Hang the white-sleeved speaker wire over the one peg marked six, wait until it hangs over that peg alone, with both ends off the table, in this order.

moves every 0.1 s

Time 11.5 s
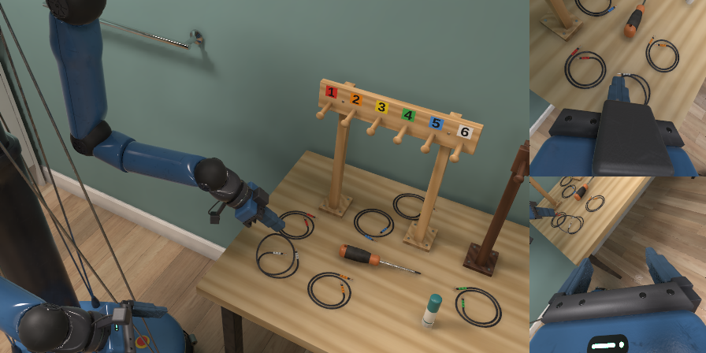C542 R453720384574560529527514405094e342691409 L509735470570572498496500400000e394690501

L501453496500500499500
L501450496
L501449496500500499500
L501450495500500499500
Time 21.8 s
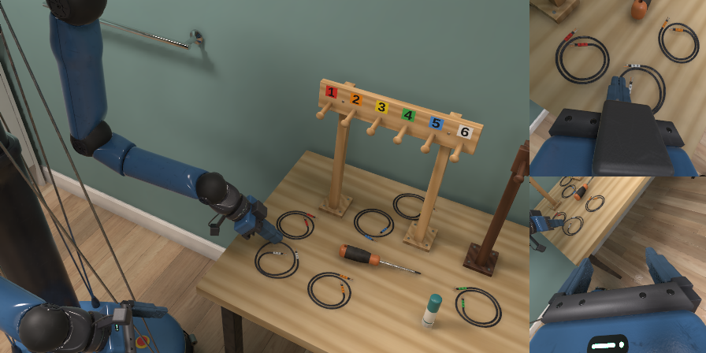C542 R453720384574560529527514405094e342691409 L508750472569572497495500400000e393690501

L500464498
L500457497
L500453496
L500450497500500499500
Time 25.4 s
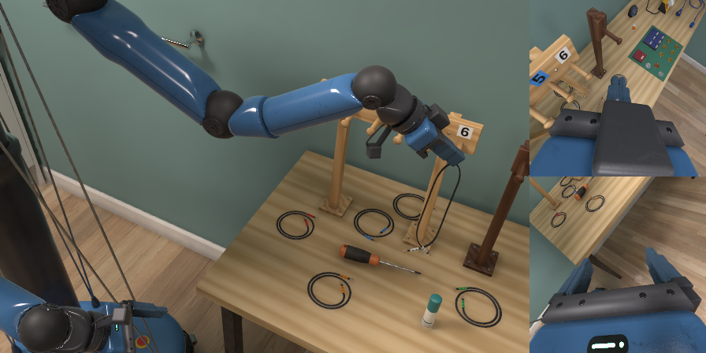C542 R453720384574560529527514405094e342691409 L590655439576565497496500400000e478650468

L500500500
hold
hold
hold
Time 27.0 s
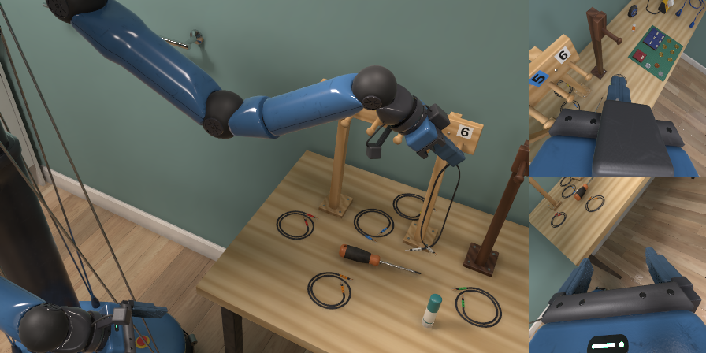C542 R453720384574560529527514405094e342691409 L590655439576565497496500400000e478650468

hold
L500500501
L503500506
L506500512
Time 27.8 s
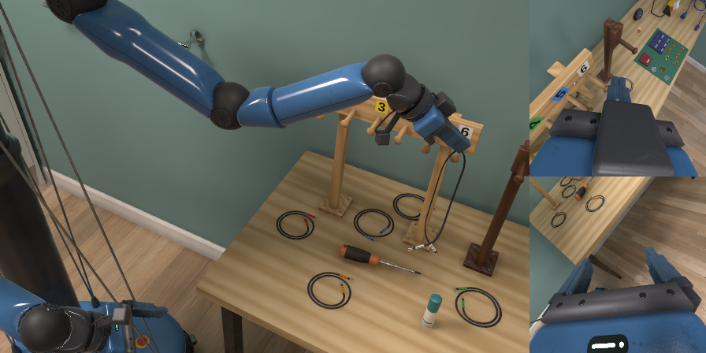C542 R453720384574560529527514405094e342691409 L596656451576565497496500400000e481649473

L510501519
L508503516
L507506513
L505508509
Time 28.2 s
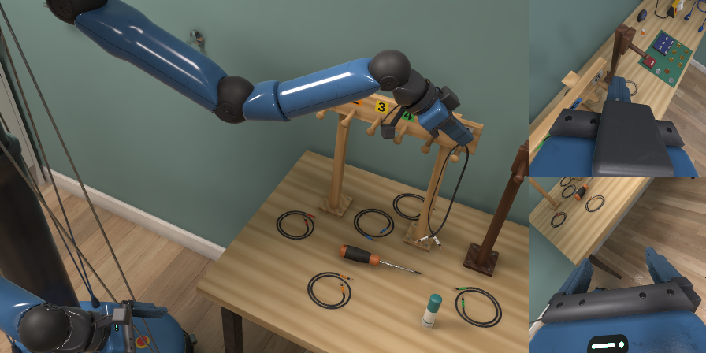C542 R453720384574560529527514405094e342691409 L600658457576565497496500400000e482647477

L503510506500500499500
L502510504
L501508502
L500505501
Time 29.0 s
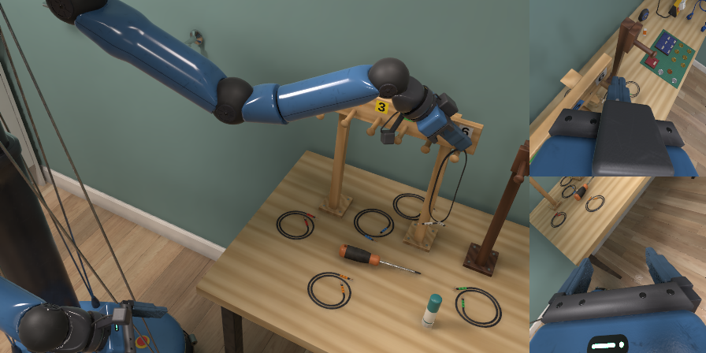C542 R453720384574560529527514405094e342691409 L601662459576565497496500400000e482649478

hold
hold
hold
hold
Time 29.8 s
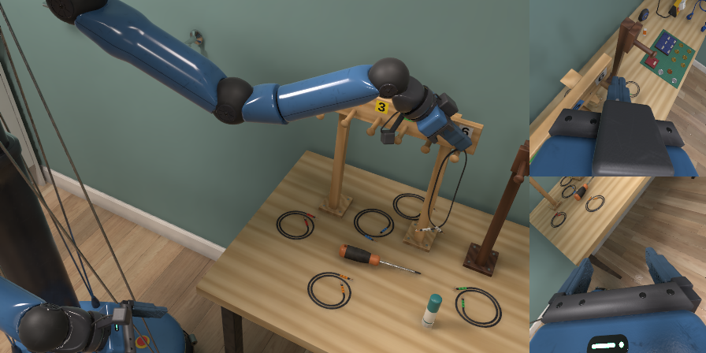C542 R453720384574560529527514405094e342691409 L601662459576565497496500400000e482649478

hold
hold
hold
hold
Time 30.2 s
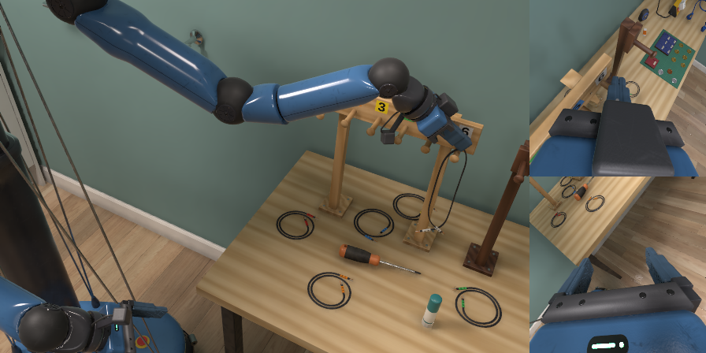C542 R453720384574560529527514405094e342691409 L601662459576565497496500400000e482649478

hold
hold
hold
hold
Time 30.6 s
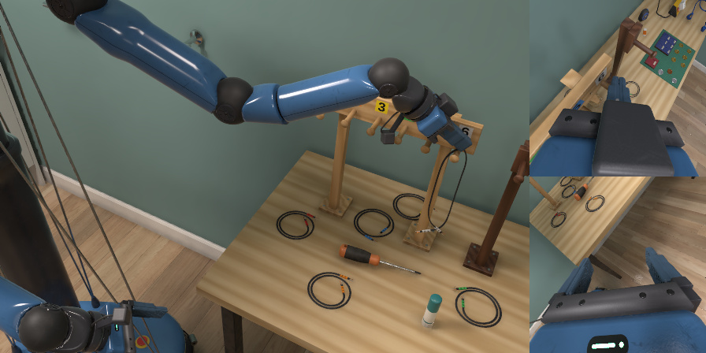C542 R453720384574560529527514405094e342691409 L601662459576565497496500400000e482649478

hold
hold
L500500500500500500512
hold
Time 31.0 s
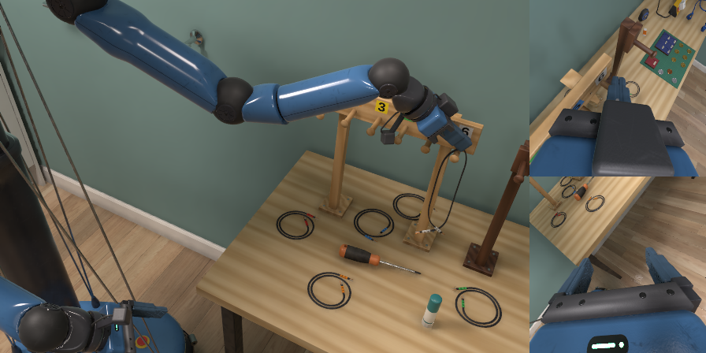C542 R453720384574560529527514405094e342691409 L601662459576565497496500400000e482649478

hold
hold
hold
hold
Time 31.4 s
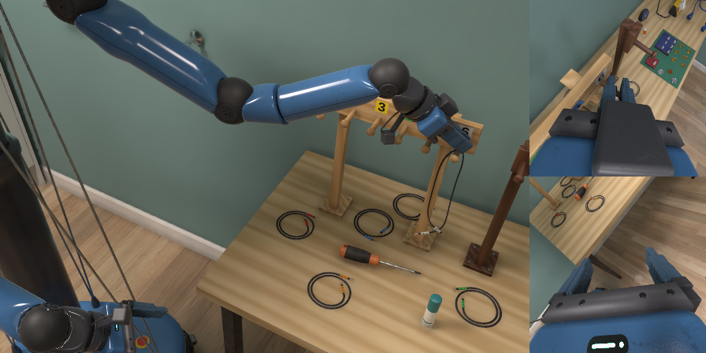C542 R453720384574560529527514405094e342691409 L601662459576565497496500400012e482649478

L500500501500500500505
hold
L499499500
L499498499
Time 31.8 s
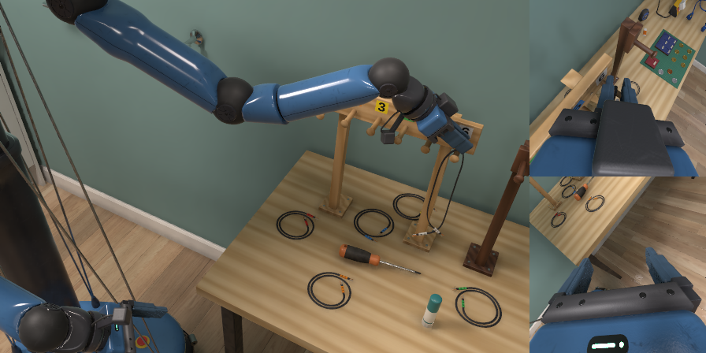C542 R453720384574560529527514405094e342691409 L601662459576565497496500400017e482649478

L499497498500500500509
L498492496
L494488492500500500513
L489486484
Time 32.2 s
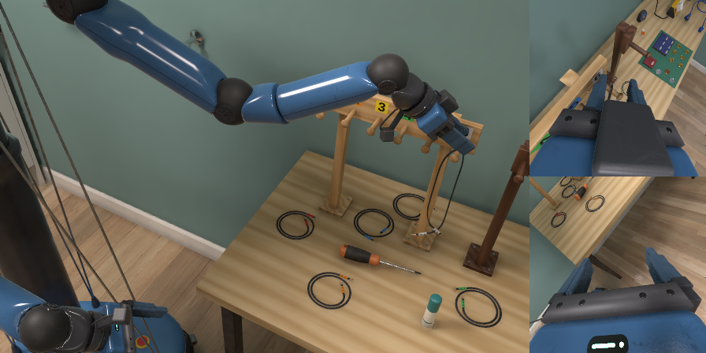C542 R453720384574560529527514405094e342691409 L599659456576565497496500400039e482649477

L483488476500500500513
L478489469
L475490465500500500508
L474491464
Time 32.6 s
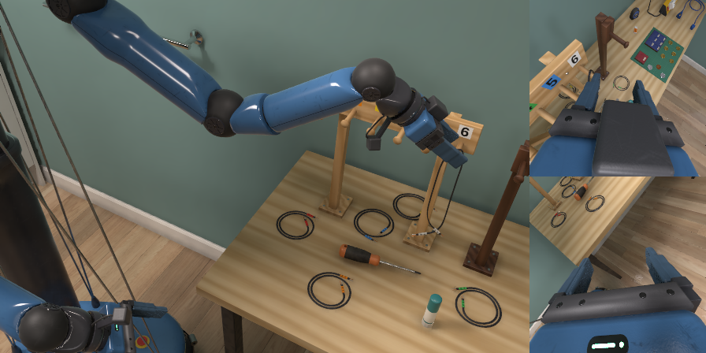C542 R453720384574560529527514405094e342691409 L589654442576564497496500400061e478651470

L477493469
L483495477
L490497486
L496498494
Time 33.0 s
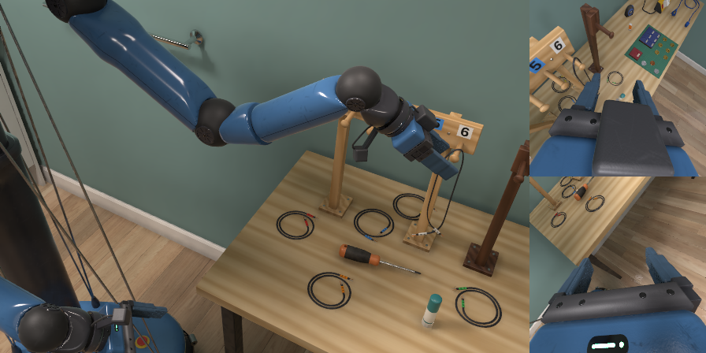C542 R453720384574560529527514405094e342691409 L582652433576564497496500400061e474653465

hold
L500500500
hold
hold
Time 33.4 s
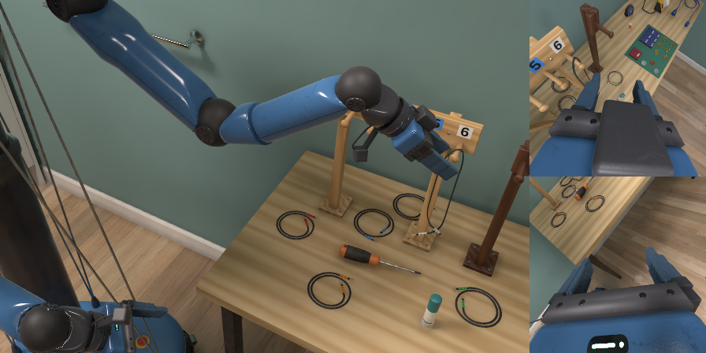C542 R453720384574560529527514405094e342691409 L582652433576565497496500400061e474653464

hold
hold
hold
hold
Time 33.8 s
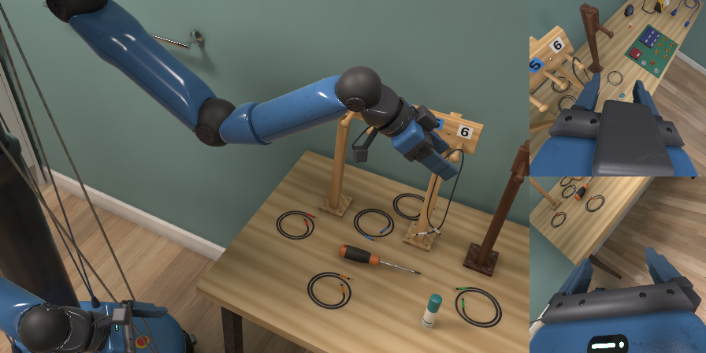C542 R453720384574560529527514405094e342691409 L582652433576565497496500400061e474653464

hold
hold
hold
hold
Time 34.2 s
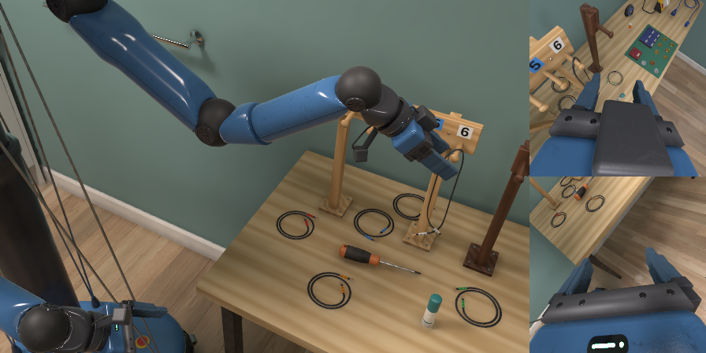C542 R453720384574560529527514405094e342691409 L582652433576565497496500400061e474653464

hold
hold
hold
hold
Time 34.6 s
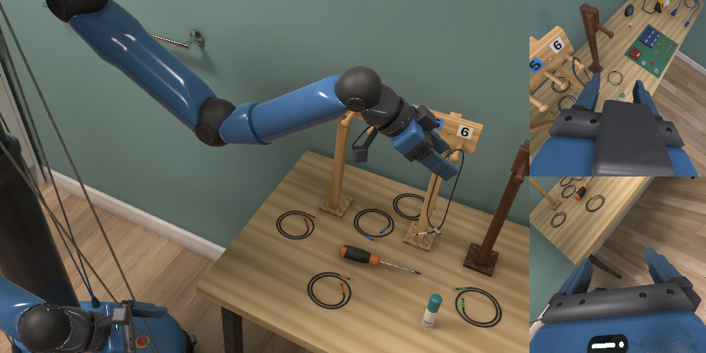C542 R453720384574560529527514405094e342691409 L582652433576565497496500400061e474653464

hold
hold
hold
hold
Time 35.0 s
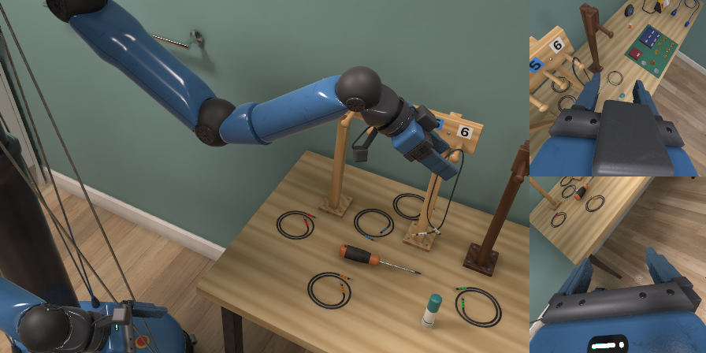C542 R453720384574560529527514405094e342691409 L582652433576565497496500400061e474653464

hold
hold
hold
hold
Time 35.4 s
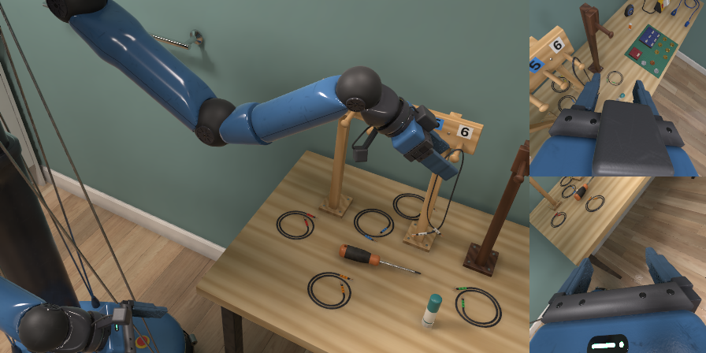C542 R453720384574560529527514405094e342691409 L582652433576565497496500400061e474653464

done
